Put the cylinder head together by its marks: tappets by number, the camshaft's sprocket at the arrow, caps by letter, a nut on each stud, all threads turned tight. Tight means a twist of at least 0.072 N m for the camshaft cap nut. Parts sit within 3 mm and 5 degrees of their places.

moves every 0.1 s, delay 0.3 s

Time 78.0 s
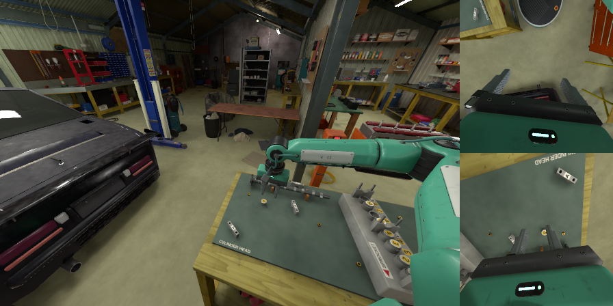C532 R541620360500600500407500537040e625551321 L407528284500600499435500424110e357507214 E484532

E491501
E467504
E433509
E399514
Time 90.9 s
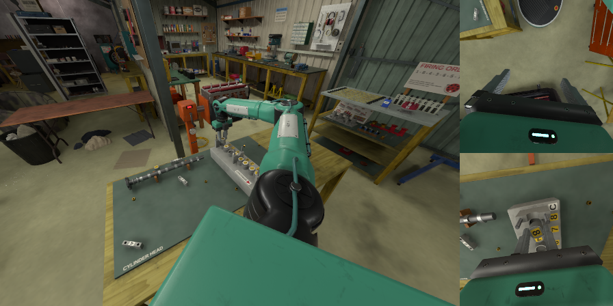C539 R490631445500600500582499557029e555561380 L395525193500600500517500401110e416504109 E434538

R500504499
R500504499
R500504498
R501503498
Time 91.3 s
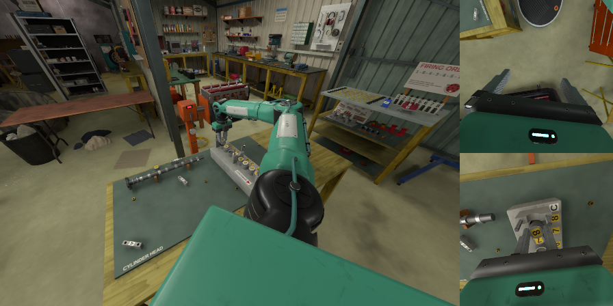C539 R490633445500600500582499557029e555561380 L395525193500600500517500401110e416504109 E434538

R501503498
R501504499
R500504499
R500504499
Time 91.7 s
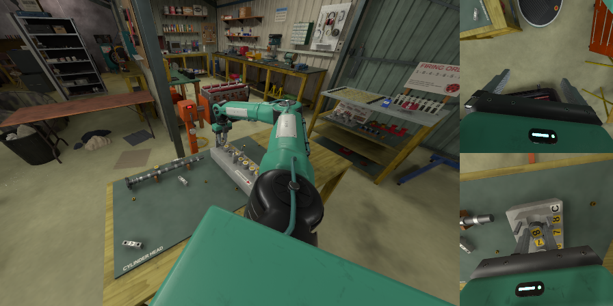C539 R490635445500600500582499557029e554561380 L395525193500600500517500401110e417504109 E434538

R500503499
R501503498
R501503498500500501500
hold
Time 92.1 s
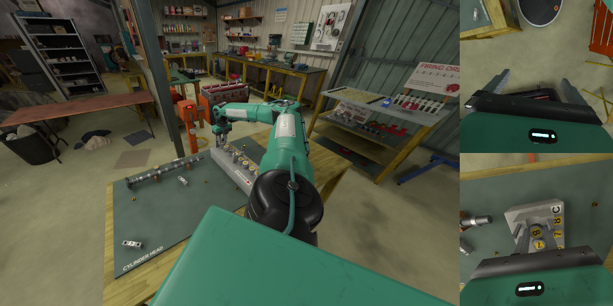C539 R490637445500600500582499557029e554561380 L395525193500600500517500401110e416504109 E434538

hold
R500499499
hold
hold
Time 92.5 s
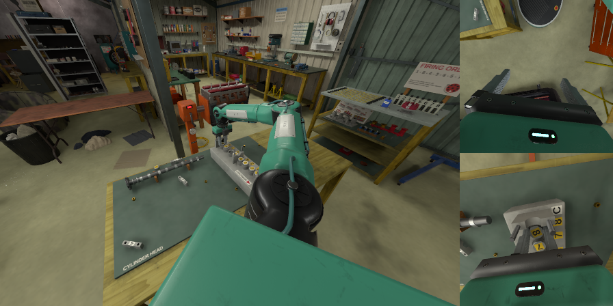C539 R490639445500600500582500557029e554561380 L395525193500600500517500401110e416504109 E434538

R501499499500500500511
hold
hold
hold
R500495498
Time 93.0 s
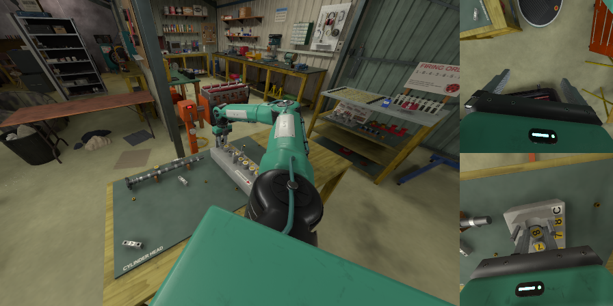C539 R490639445500600500582500557035e553561381 L395525193500600500517500401110e416504109 E434538

R500489498
R500479498
R499467498
R492458496
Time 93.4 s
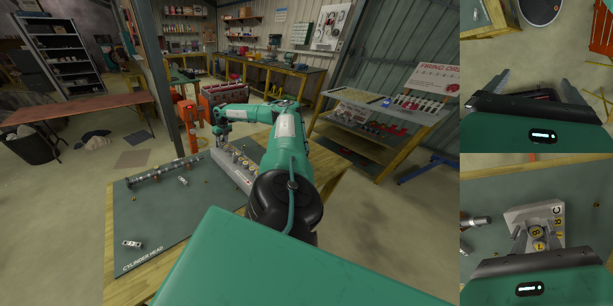C539 R490639445500600500582500557040e554561380 L395525193500600500517500401110e416504109 E434538

R481458492
R469464488500500500506e483490505 Le499500501
R458474485
R451482483
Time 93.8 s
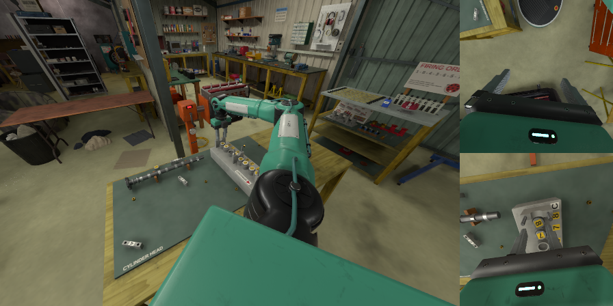C539 R487625444500600500582500557040e555560380 L395525193500600500517500401110e416504109 E434538

R450491481
R450497481
R448501481
R449504481
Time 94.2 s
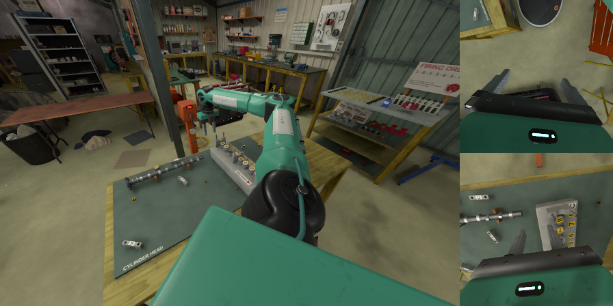C539 R470615439500600500582500557046e546556383 L395525193500600500517500401110e417504109 E434538

R449507481e456493503
R449510481
R450512482
R451514482
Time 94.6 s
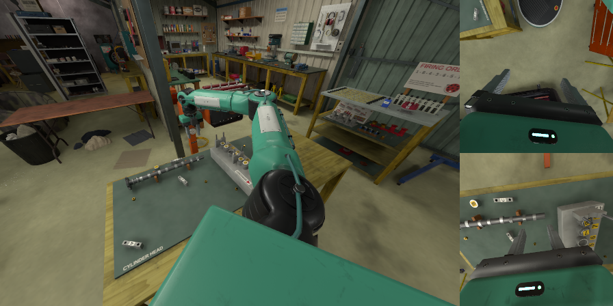C539 R448616431500600500582500557046e531554385 L395525193500600500517500401110e417504109 E434538

R451516482
R452519482
R453521483
R455524484
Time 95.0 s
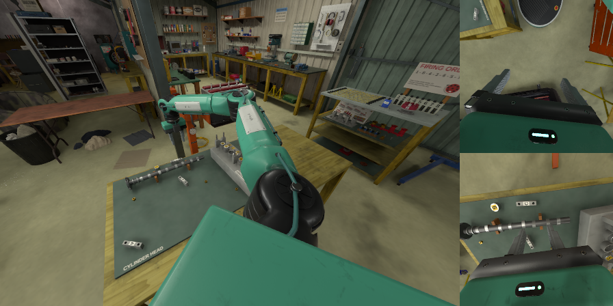C539 R427623424500600500582500557046e513553385 L395526193500600500517500401110e417504109 E434538

R456527484
R461531486
R465534487
R475534490
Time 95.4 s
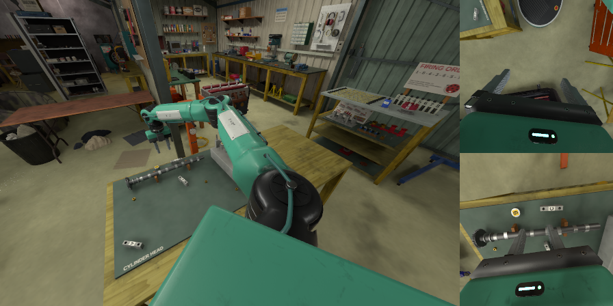C539 R408633418500600500582500557046e493557381 L396526193500600500517500401110e417504109 E434538

R485532493
R494525497
R499515499
R501506500
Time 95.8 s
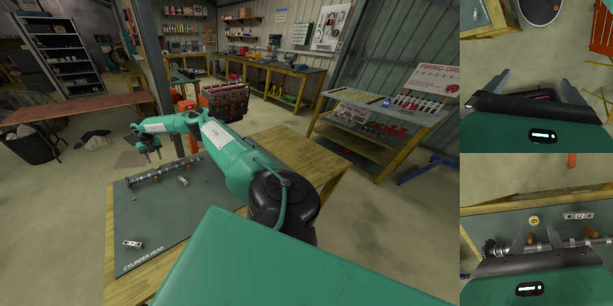C539 R394647413500600500582500557046e477566374 L396526193500600500517500401110e417504109 E434538

R501502499500499500500
hold
R501500499
hold
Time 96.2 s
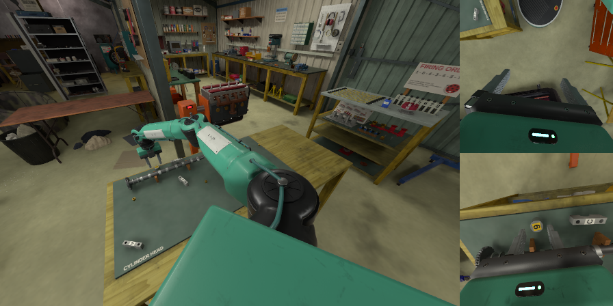C539 R393653413500600500582500557046e473571372 L396525193500600500517500401110e417504109 E434538

hold
hold
hold
hold
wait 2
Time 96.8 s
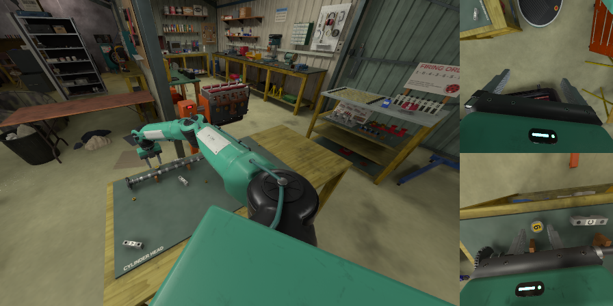C539 R393654413500600500582500558046e472571371 L396526193500600500517500401110e417504109 E434538

R502499500
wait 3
R501505500
R502511500
R502513500
R502510500
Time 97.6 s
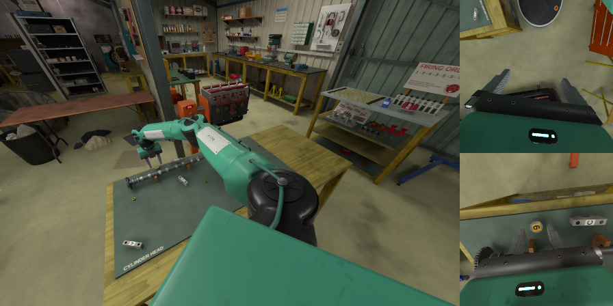C539 R393654413500600500582500557046e472571371 L396526193500600500517500401110e417504109 E434538

R501505499
hold
hold
R502499499500500500460
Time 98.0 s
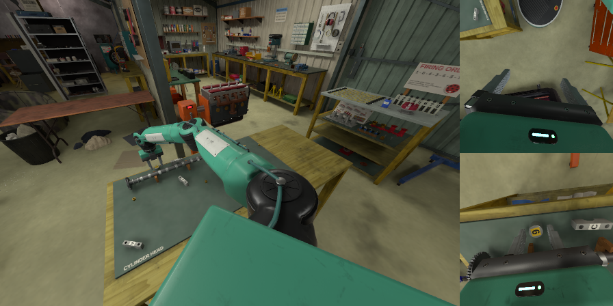C539 R393659414500600500582500557046e471574370 L396526193500600500517500401110e417504109 E434538

R502499500500500500460
R501499500500500500467
R501499499
hold
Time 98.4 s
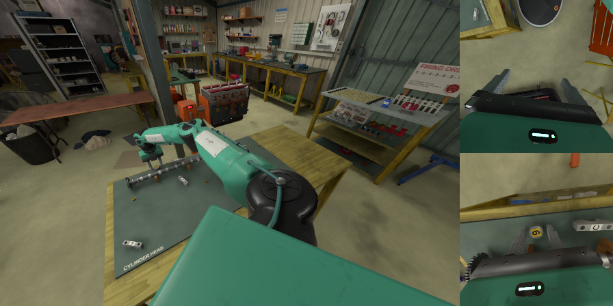C539 R393659414500600500582500558033e471575370 L396526193500600500517500401110e417504109 E434538

hold
hold
R501493499
R502485499
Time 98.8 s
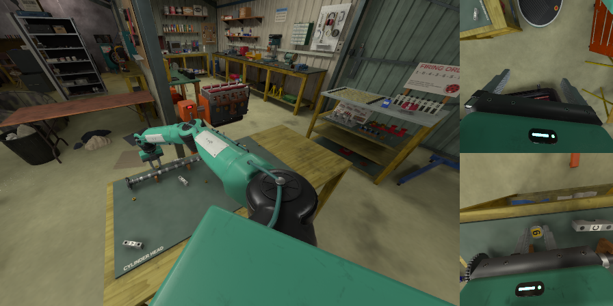C539 R393659414500600500582500558029e471575370 L396526193500600500517500401110e417504109 E434538

R508472500
R515463501e521475514
R527460503e531471519
R537462503
R546466504
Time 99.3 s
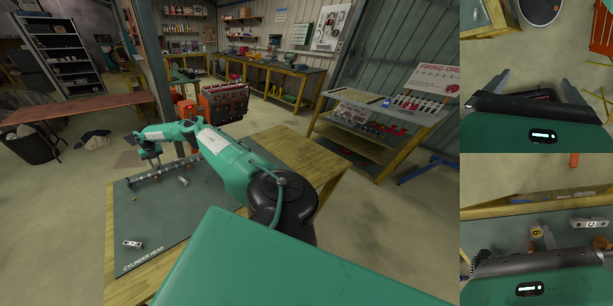C539 R395654414500600500582500558029e474571372 L396526193501600500517500401110e418504109 E434538

R549471505
R551477506
R551479506
R552482505
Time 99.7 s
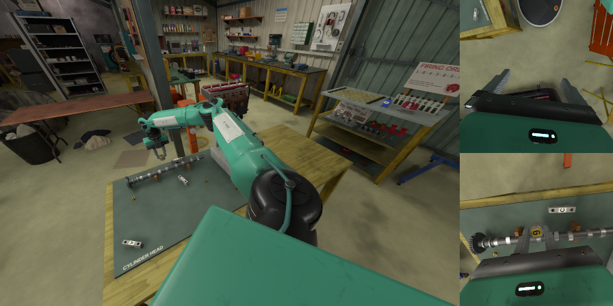C539 R408638415500600500582500558029e492558381 L396524193500600500517500401110e417504109 E434538

R553483505
R555485505e551497501
R553487505e549499498
R555490506e548503496
